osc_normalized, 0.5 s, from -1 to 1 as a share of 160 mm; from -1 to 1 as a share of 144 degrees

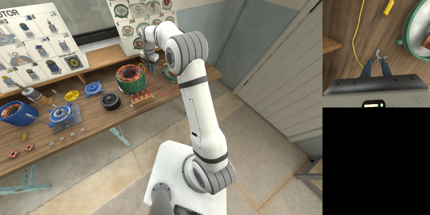R 563 419 825, -1 -1 -100, -25 -97 1, 27. Camera -10 170 1316, 51 16 -84, 29 -96 0

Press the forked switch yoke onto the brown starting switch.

[0.001, 0.004, -0.035, 0.000, 0.000, -0.003, 1.00]
